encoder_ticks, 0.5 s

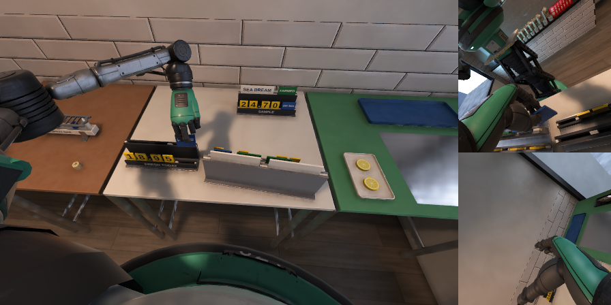R joints 0 42 64 139 -97 77 -78, 336 -362 605, 66 75 6, 74 -63 -21, 96, tips 15 -12 123, 21 106 124, 4 106 125, -13 107 122, -28 104 102. L joints 69 47 -77 79 108 -108 -124, 407 249 184, -2 -1 -100, 93 37 -2, 1, tips 15 -39 125, 24 -54 126, 6 -55 126, -10 -43 55, -22 -41 51. Torso joints 440. Base. Head 15 53. Camera 72 19 611, 58 16 -80, 26 -97 0
2053,2531,2771,3631,941,2927,1165,96,15,-12,123,21,106,124,4,106,125,-13,107,122,-28,104,102,2832,2588,1177,2946,3272,823,632,1,15,-39,125,24,-54,126,6,-55,126,-10,-43,55,-22,-41,51,440,0,0,2048,2220,2652

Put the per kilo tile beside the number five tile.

2053,2530,2771,3632,941,2927,1164,96,15,-12,123,21,106,124,4,106,125,-13,107,122,-28,104,102,2771,2538,1135,2846,3166,840,439,1,17,-50,121,23,-48,124,6,-50,123,-10,-43,55,-22,-42,51,440,0,0,2048,2219,2651
